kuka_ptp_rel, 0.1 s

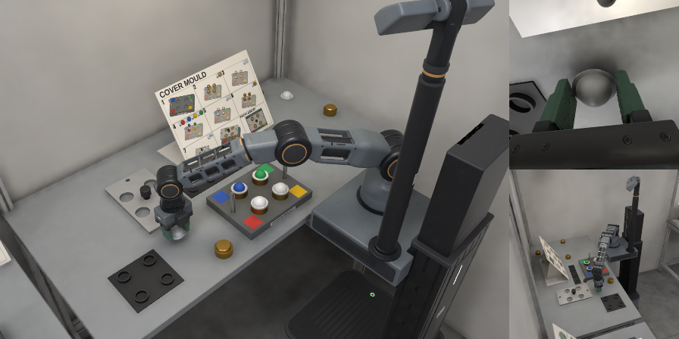R joints -56 68 43 0 68 56, 417 522 912, 0 1 -100, -2 -100 -1, 49. Torso joints 544. Base. Camera -421 1027 1967, 54 -53 -65, -70 -72 1

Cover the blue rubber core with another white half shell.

PTP_REL {A1 0.96, A2 -5.21, A3 7.93, A4 0.01, A5 -2.74, A6 -0.99}
GRIP(43.9)
